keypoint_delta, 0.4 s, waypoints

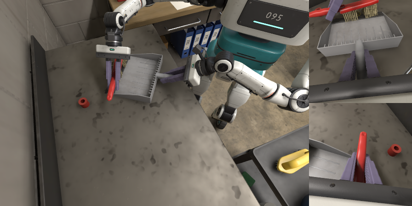R -173 587 391, -7 68 -73, -100 -3 7, 22. L 49 599 449, -77 61 18, 23 0 97, 22. Camera 636, 0 88 47, 100 -1 0

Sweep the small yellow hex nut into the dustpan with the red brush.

R545503499481497498524499495 L499500500496500479506500521
